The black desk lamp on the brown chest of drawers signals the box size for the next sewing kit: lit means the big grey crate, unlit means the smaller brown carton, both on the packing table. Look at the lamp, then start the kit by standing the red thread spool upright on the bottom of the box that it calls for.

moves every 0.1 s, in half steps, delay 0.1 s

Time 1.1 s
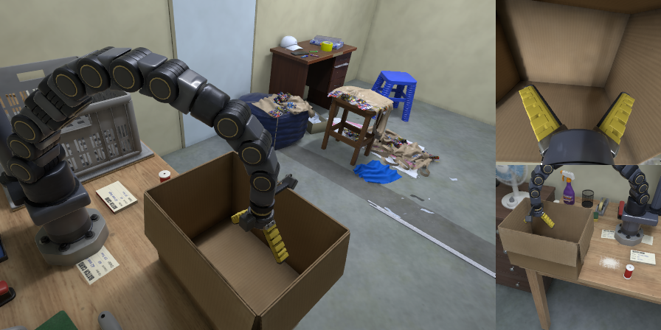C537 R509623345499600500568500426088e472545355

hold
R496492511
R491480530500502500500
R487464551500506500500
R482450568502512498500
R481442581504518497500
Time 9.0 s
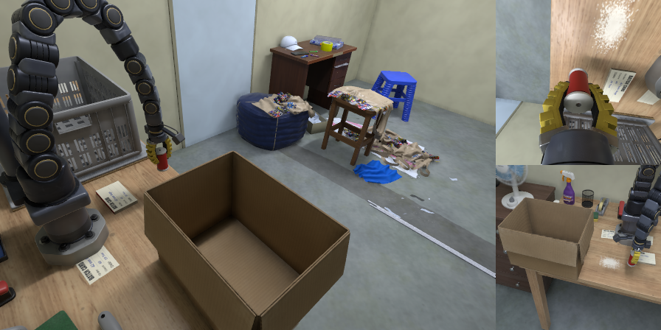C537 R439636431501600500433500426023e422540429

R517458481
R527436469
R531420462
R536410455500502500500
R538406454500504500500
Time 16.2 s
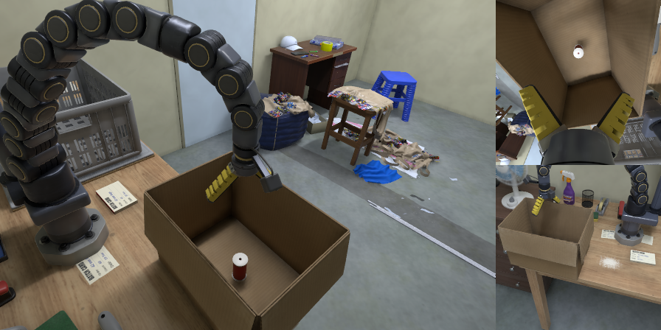C537 R501599353500600500405500469088e460528366

hold
hold
hold
hold
hold
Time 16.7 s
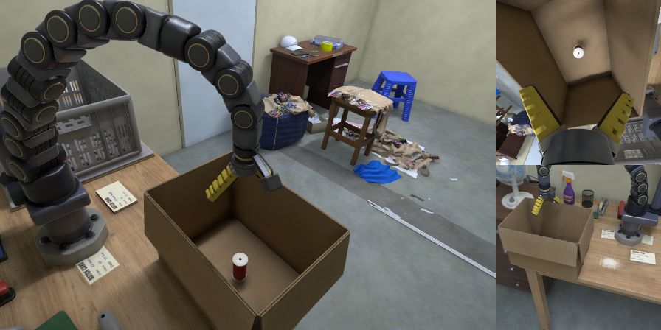C537 R501599353500600500405500469088e460528366

done
